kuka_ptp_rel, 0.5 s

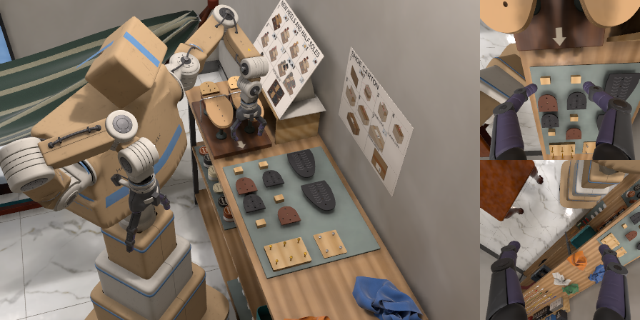R joints 160 30 -118 115 -77 58 77, 279 -238 500, 0 0 -100, 0 100 0, 126, tips 0 -74 146, 0 74 147. L joints 73 103 -98 132 -69 -14 -15, 149 488 152, 0 1 -100, 67 74 1, 76, tips 0 46 146, 0 -46 147. Torso joints 594. Base. Camera 897 -883 1619, -35 61 -72, 86 51 1

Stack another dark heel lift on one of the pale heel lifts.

R: PTP_REL {A1 0.03, A2 0.10, A3 0.14, A4 0.22, A5 0.05, A6 -0.01, A7 0.23}
L: PTP_REL {A1 -5.58, A2 -25.41, A3 -5.37, A4 -3.02, A5 4.70, A6 -11.86, A7 19.73}
